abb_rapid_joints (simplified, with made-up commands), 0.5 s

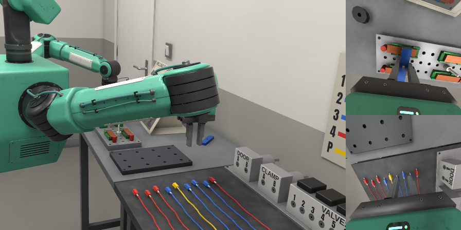R joints 130 61 -125 118 -73 82 -28, 492 -320 134, 0 0 -100, 98 -20 0, 26. L joints 110 56 -111 123 97 -80 52, 476 248 65, -1 0 -100, -21 -98 0, 23. Torso joints 601. Base. Camera -220 -1151 549, 57 77 -29, 81 -58 6
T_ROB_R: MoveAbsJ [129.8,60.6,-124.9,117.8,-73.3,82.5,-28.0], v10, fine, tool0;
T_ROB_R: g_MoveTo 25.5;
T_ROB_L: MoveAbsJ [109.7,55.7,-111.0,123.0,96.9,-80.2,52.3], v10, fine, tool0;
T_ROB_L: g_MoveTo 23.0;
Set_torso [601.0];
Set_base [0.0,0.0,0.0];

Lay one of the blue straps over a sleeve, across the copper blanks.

T_ROB_L: MoveAbsJ [108.7,55.7,-111.4,123.0,95.9,-79.5,52.5], v20, fine, tool0;
T_ROB_L: g_MoveTo 12.2;
Set_base [0.0,-0.1,0.0];
